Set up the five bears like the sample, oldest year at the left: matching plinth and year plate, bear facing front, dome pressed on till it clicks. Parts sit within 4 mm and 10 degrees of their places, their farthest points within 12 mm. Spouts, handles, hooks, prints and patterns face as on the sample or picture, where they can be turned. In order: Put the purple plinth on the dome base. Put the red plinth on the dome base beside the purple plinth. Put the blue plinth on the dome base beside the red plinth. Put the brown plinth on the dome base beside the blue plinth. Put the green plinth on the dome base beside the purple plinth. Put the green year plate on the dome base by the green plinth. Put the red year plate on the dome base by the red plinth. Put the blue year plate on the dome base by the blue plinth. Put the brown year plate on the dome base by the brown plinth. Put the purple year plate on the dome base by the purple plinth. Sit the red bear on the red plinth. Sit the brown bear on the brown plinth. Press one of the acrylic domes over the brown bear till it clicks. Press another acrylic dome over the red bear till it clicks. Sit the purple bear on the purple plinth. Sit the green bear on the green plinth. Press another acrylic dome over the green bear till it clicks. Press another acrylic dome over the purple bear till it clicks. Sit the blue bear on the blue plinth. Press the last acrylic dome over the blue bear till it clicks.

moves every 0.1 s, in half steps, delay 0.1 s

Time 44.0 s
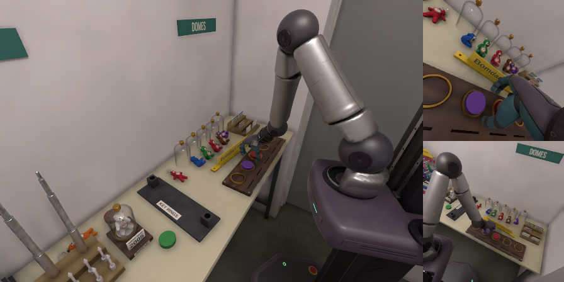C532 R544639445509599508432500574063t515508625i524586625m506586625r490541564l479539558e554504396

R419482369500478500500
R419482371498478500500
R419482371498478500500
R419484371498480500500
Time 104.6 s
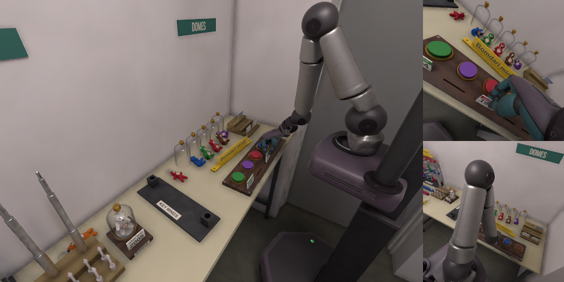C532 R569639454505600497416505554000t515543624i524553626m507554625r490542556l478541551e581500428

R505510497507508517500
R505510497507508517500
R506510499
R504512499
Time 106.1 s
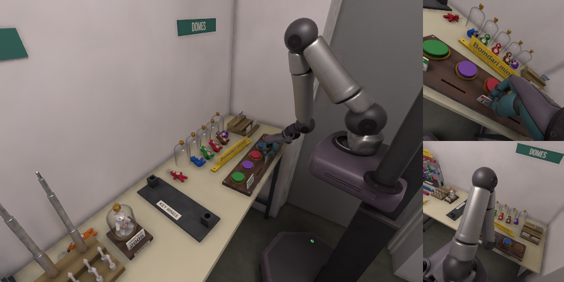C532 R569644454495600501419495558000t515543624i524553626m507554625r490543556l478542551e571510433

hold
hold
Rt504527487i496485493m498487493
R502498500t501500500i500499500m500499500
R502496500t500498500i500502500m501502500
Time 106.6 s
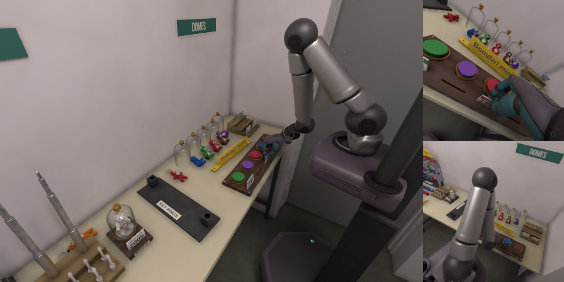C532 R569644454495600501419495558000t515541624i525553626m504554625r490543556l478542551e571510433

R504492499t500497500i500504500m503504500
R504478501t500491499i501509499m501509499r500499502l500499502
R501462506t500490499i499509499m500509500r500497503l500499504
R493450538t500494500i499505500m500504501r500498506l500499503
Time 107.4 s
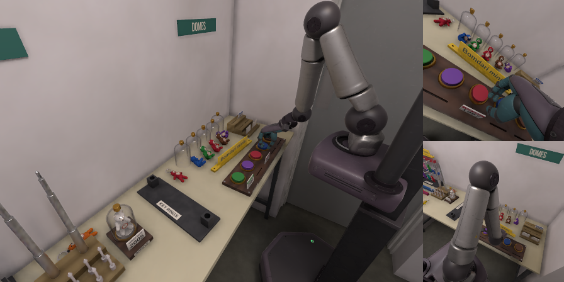C532 R566634465495600501418495558016t515531624i524562625m507562625r490540562l479540557e584500431

R474472646r500500502
R474478646502498498500r500500502l500500501
R474480646r500500502e522518561
R474482644500498498500r500500502e512526561
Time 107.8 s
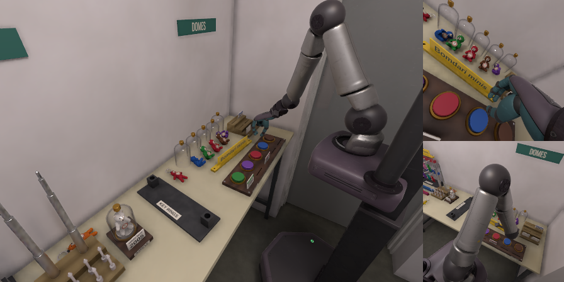C532 R562630488496600500418497557015t515531624i524562625m507562625r490540564l479539559e591498439

R472484644500498498500
R472486644
R472488644
R471488642500498498500
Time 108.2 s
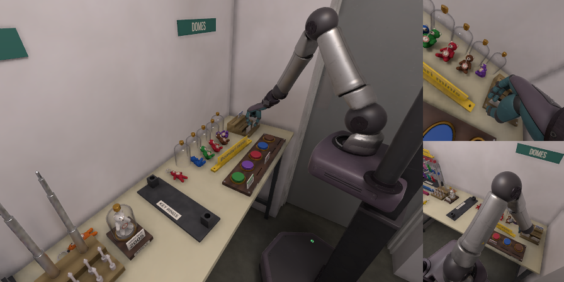C532 R557628511497600500417498556015t515531624i524562625m507562625r490540566l478539560e593503449

R471490642
R471490642
R471494642502500498500
R471494640502500498500
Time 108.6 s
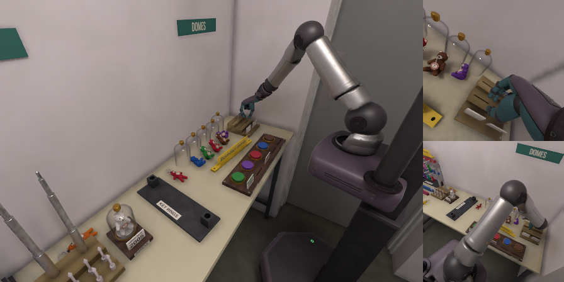C532 R552626534498600499417499555015t515531624i524562625m507562625r490540566l478539560e589513458

R472498634502498498500
R477500611
R484504583
R491502549
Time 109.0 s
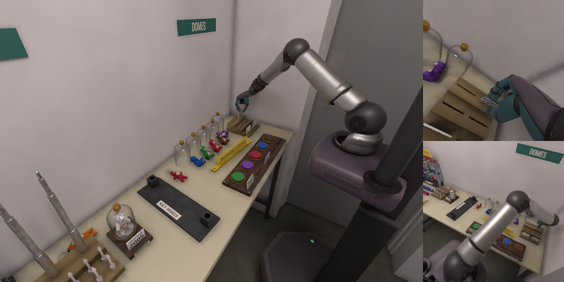C532 R548626555500600499416501555015t515531624i524562625m507562625r490540566l478539560e584527467

hold
hold
hold
R500498500500500500500
hold
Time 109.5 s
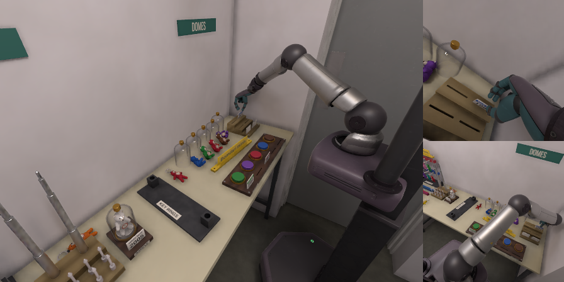C532 R547627559500600500416500554015t515531624i524562625m507562625r490540566l478539560e584533471

hold
R502500498
R504504497
R505514495
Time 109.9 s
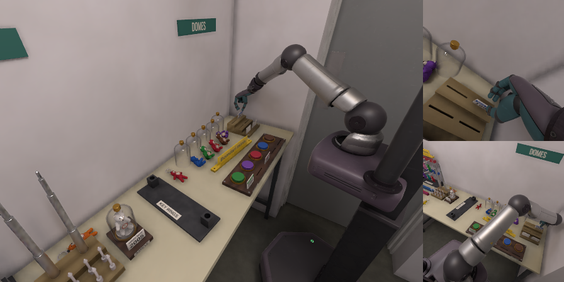C532 R547627560500600499416500554015t515531624i524562625m507562625r490540566l478539560e583533471

R505522495
R505528495
R504528497
R504526497
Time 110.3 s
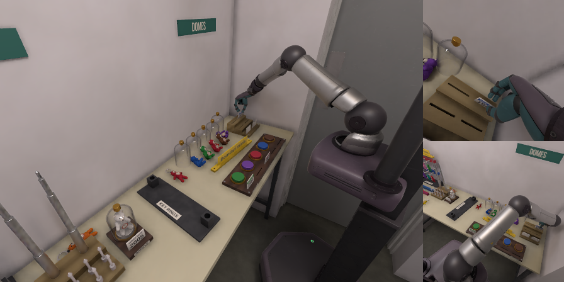C532 R547630559500600499416500555015t515531624i524562625m507562625r490540566l478539560e584534471

R502520498
hold
hold
hold
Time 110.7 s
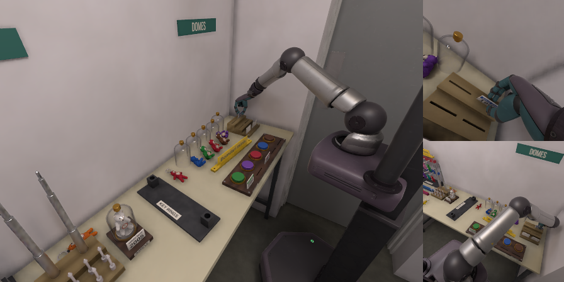C532 R547634559500600499416500554015t515531624i524562625m507562625r490540566l478539560e583536472

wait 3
R502498498
hold
hold
Rt500505500i500495500m500495500
hold
Rt500505500i500495500m500494500
Rt500504500i500495500m500494500
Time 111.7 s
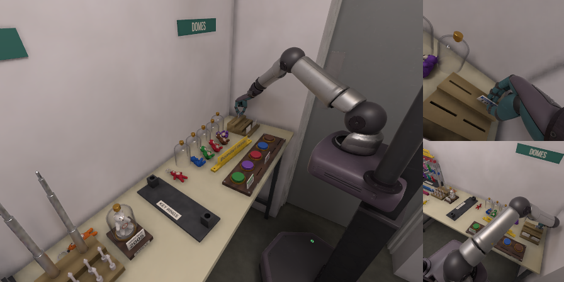C532 R547634559500600499416500554007t515535624i524558625m507557626r490540566l478539560e583536472

Rt500504500i500495500m500494500
Rt500504500i500494500
R502492498t501509497i499496498m499495497
R502480498t504529486i496487493m498486491r500500498l501500498
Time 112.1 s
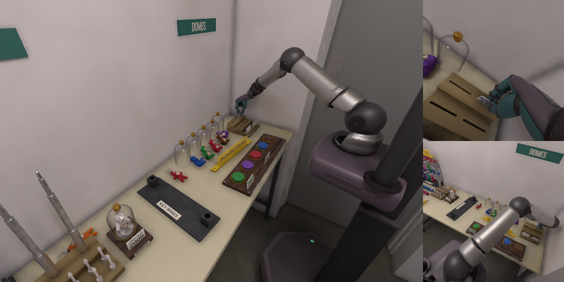C532 R547633559500600499416500554000t515537625i525553626m507553626r490540566l478539560e583536472

R507472486t507544471i494479488m497478485r500500497
R517466464t508547466i494476486m497476483l501500497
R529470433t508546467m498475482r500500497e513428463
R541476400500500498500t508544468i494475485r500500497l501500497e519410451
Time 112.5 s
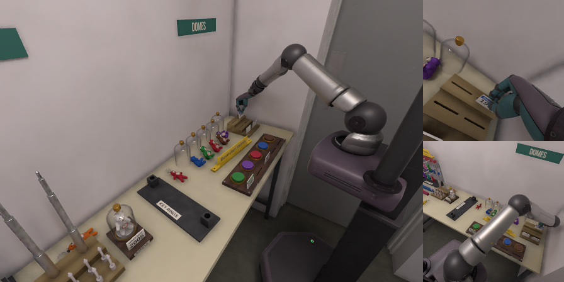C532 R549630556500600500416500555000t515542623i523553625m506552625r490540563l479539557e584533471

R551482378
R557488364499500496500r500500497l500500498
R560494360t508544469i494475486l500500498
R560498360497500496500
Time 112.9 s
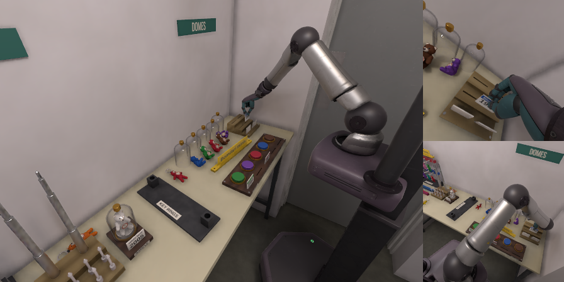C532 R556627538501600500416501555000t515542623i524553625m506552625r490540560l479539554e588517462

R562500359r500501498l500501498
R560504360497500496500
R560506360
R560510360497500496500i494474485m498474482r500501499l500501499
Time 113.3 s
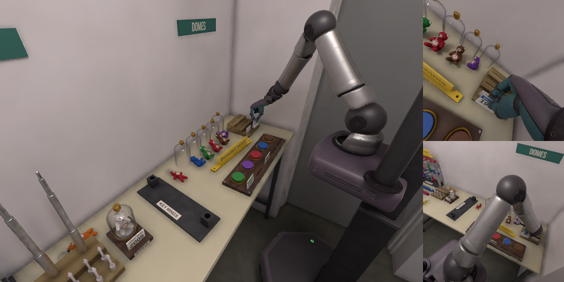C532 R566627516502600499416502555000t515542623i523553625m506552625r490541558l479540552e594505453

R560514360
R560520362497498496500
R559528364497498496500r499501499l500501499
R557538368
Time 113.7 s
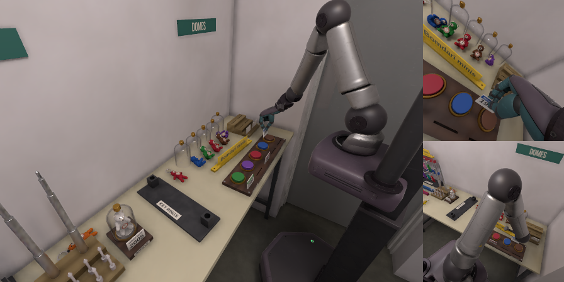C532 R575629494504600498416504555000t515542623i523553625m506552625r490541557l478541551e599498445

R549544388
R537548419
R523540453500500498500
R512526477
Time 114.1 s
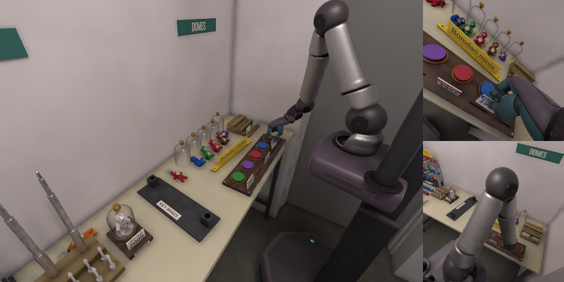C532 R582636477504600498416505554000t515542623i523553625m506552625r490542556l478542551e597498444

hold
hold
hold
Rt507543470r500501500
R502500500
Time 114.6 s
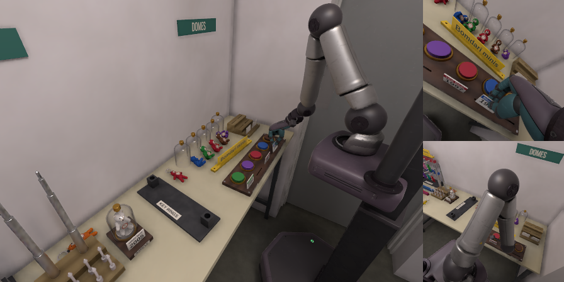C532 R583639475505600498416506554000t515542623i523553625m506552625r490542556l478542551e594501446

R502502500502498510500
R504504497507496517500
R505508495511494524500
R505510495514494528500
R505512497511496522500
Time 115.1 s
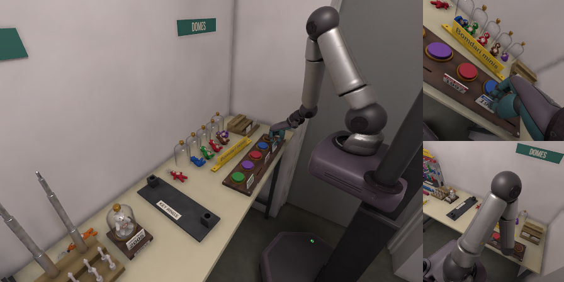C532 R583639475498600500415499553000t515542623i523553625m506552625r490543556l478542551e593503450

R504514499
R504516499503500505500
R502520498
R502516498
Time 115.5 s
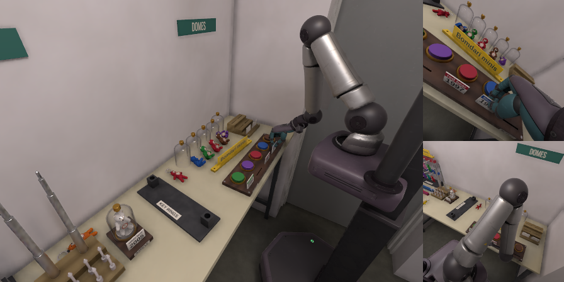C532 R583642475489599505415488551000t515542623i523553625m506552625r490543556l478542551e592509457

hold
hold
hold
hold
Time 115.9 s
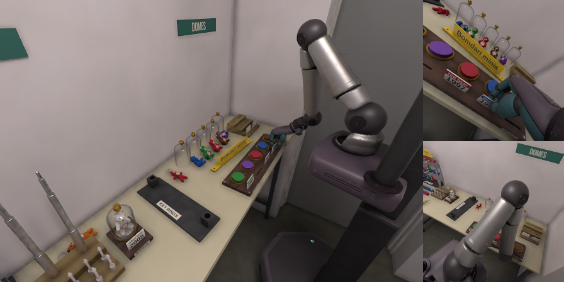C532 R583644475489599505415488551000t515542623i523553625m506552625r490543556l478542551e591512459

R502498500t502525488i497486494m499486492
Rt500499500i500499500m500499500
R502496500t500498500i500502500m500502500
R502492500t500497500i500504500m500504500
R502478500t500494500i500508500m500509500r500499502l500499501
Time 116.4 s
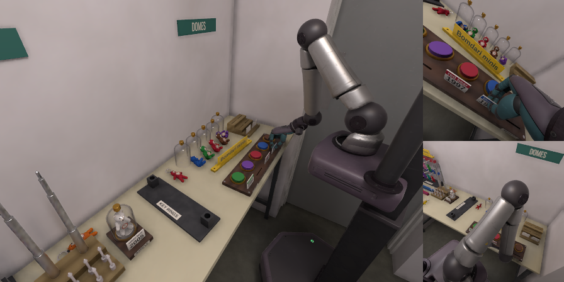C532 R583643475489599505415488551001t515538623i523555625m506555626r490543556l478542551e591511458

R501462504t500492501i500508500m500509500r500498504l501497503
R493450536500500498500t500495501i500504500m500505500r500499503l500499504
R486446572r500499506l500499503
R479454608497502496500l501499505e527466470
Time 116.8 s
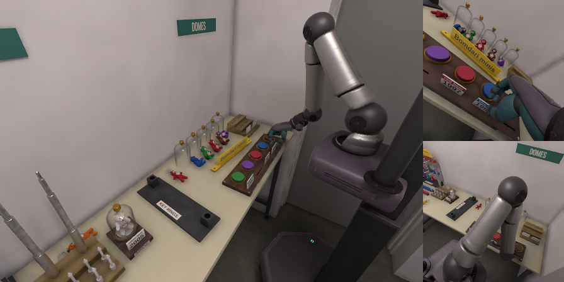C532 R582638477489599505415488551015t515532624i523562625m506563626r490541560l478540554e594506455

R475466629497502495500r500499505
R475480640496502493500r500500502l501500504
R474488644498502492500r500500502l500500502
R474496644498504492500
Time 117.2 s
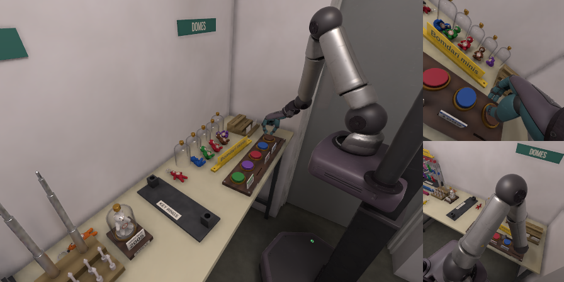C532 R578633497492600503415492552015t515532624i523562625m506562626r490540565l479539559e597503452

R472498644499504494500
R472502644497502495500
R471504642497502495500
R471510640497502495500
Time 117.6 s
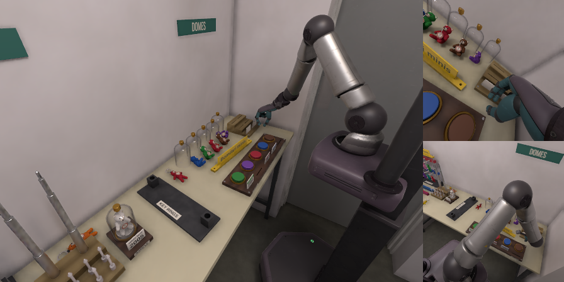C532 R573633521496600501415496553015t515532624i523562625m506562626r490540566l479539559e596508459

R472512634499502494500
R477514611499502494500
R485514580
R491510545
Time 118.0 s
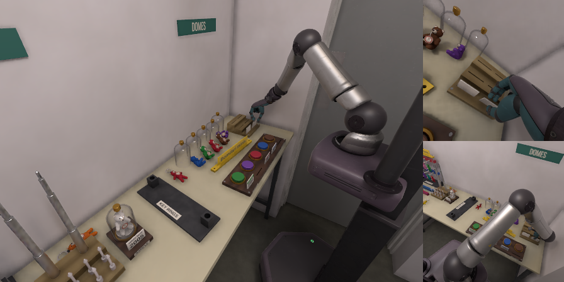C532 R569635541500600499416500554015t515532624i523562625m506562626r490540566l479539559e592520467

R496504521
hold
hold
hold
R504510497500502500500
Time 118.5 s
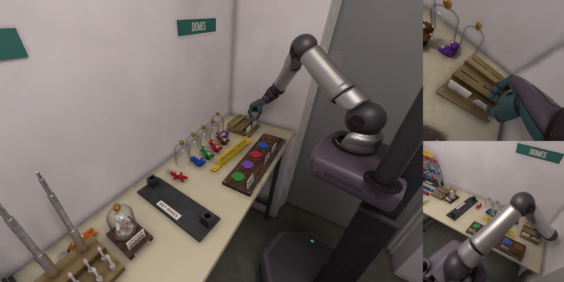C532 R568636545500600499416500554015t515532624i523562625m506562626r490540566l479539559e591524470

R507520496
R507528496
R508530498
R504528499
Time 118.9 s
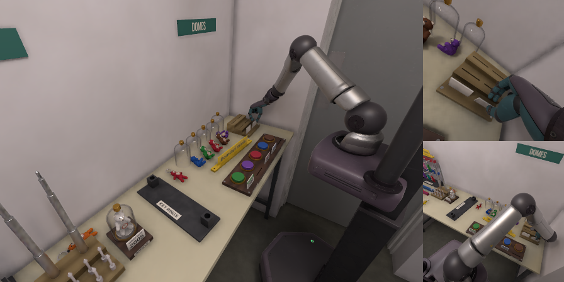C532 R569640545500600499416501555015t515532624i523562625m506562626r490540566l479539559e591526471

R502524500
hold
hold
R500502498
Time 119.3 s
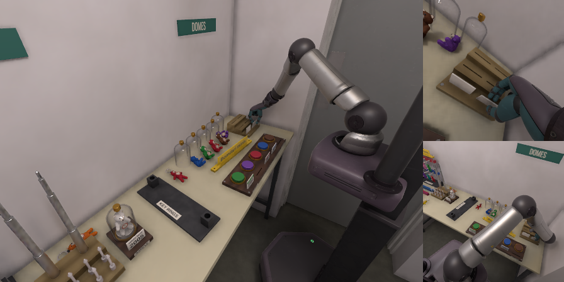C532 R569643545500600499416501555015t515532624i523562625m506562626r490540566l479539559e591528472

hold
hold
R502498498
Rt500505500i500495500m500495500
hold
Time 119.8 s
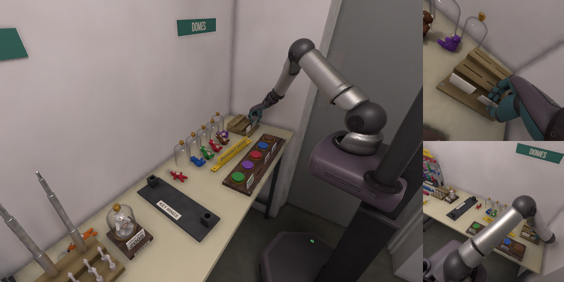C532 R569644545500600499416500555013t515533624i523561625m506561626r490540566l479539559e591528472

Rt500505500i500495500m500494500
Rt500505500i500495500m500494500
Rt500505500i500495500m500494500
Rt500505500i500495500m500495500
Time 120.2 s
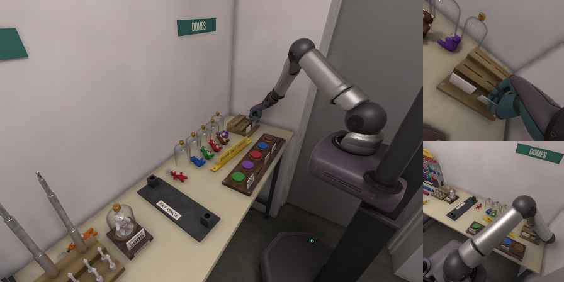C532 R569644545500600499416500555002t515538625i523555626m506555626r490540566l479539559e591528472

R502492498t501510496i499495498m500495497
R502482498t504530485i497486493m499486491r500500498l501501498
R505468493500504500500t508545469i495478487m498478484r500500497
R511456482500512500500t508547465i494476485m497476483l501500497
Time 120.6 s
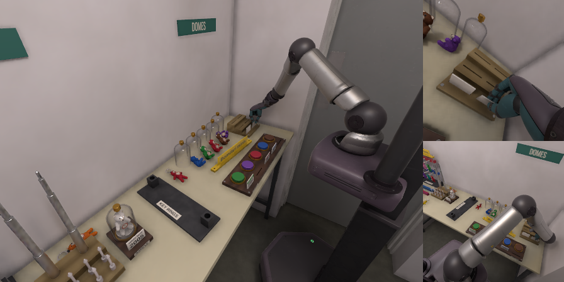C532 R569642545500600499416500555000t515541624i524553625m508553625r490540565l479539559e591527472

R520452465500522500500t508547466i493475486m496475483r500500497l500500497
R527454452500534500500t508546467i494474485r500500497
R533462442500544500500l500500498
R535472440500550498500r500500497l501501498
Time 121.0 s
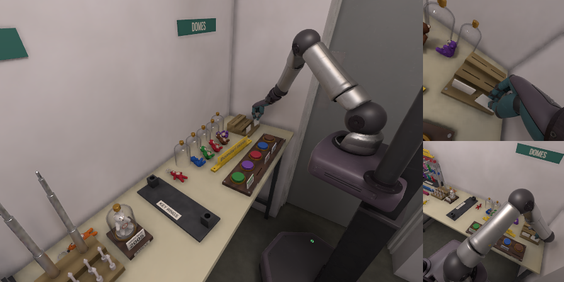C532 R572635540500600499424500565000t515542623i524553625m506553625r490540561l479539555e591520467

R533480442500552498500
R530486447500552498500r500501497l500501498
R529488451498552498500
R526490454498550498500
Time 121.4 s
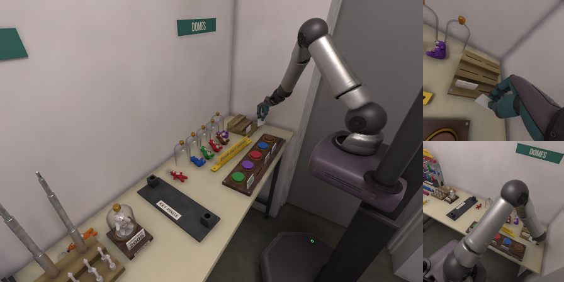C532 R577632531500600500445500584000t515542623i524553625m506553625r490541558l479541553e591511458

R524492458498552498500r500501498l500501498
R523494461500552498500
R521496463500552498500
R520496465500552500500r499501499
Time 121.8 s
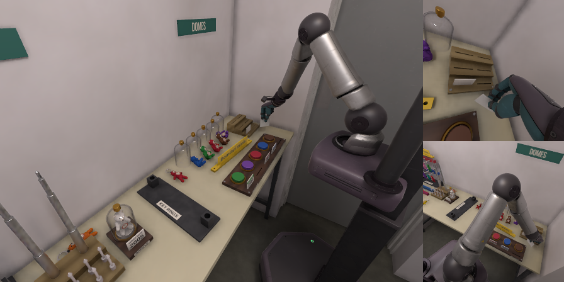C532 R581631525500600499471501596000t515542623i524553625m506553625r490542556l478542551e588507451

R518496468498552500500
R518496470498552500500
R519496472498552498500
R517498472500550498500
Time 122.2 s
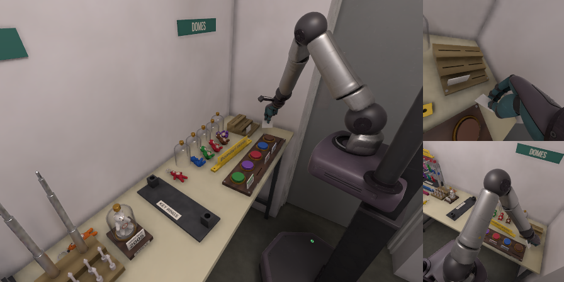C532 R584630519499600498503502600000t515542623i524553625m506553625r490542556l478542551e581506442

R515498475500552498500
R515500473500552500500
R515498475498552500500
R515500475498552500500e491500487
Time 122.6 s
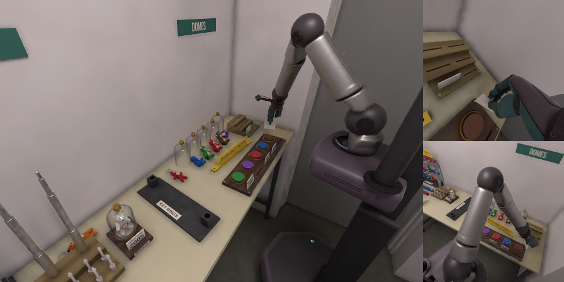C532 R585630516499600498528502596000t515542623i524553625m506553625r490542556l478542551e577507438

R516500476498552500500
R514500479498552500500
R514500479500552500500
R514500479500552500500
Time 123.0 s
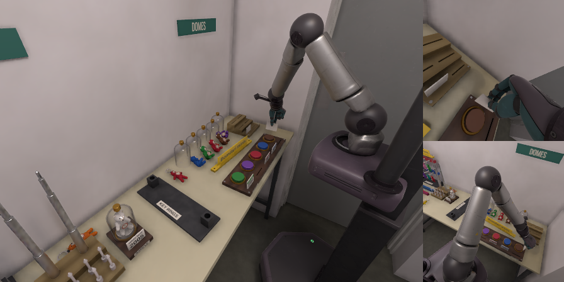C532 R588630512498600497554503584000t515542623i524553625m506553625r490542556l478542551e576507436

R514500479500552500500
R514502479498552500500
R512502479498550500500t508545468m497474482r500501500
R512502479498550500500
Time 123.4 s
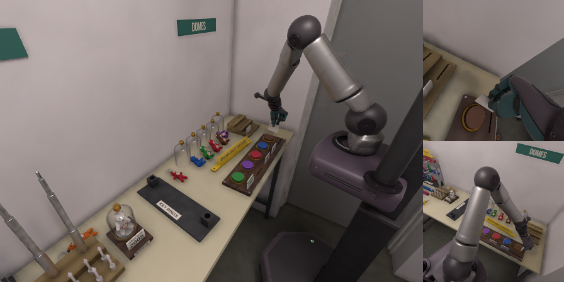C532 R590630509497600498578504563000t515542623i524553625m506553625r490543556l478542551e574509435

R514502479498552500500
R513502481498552500500
R515504481498552500500
R513504481500552502500
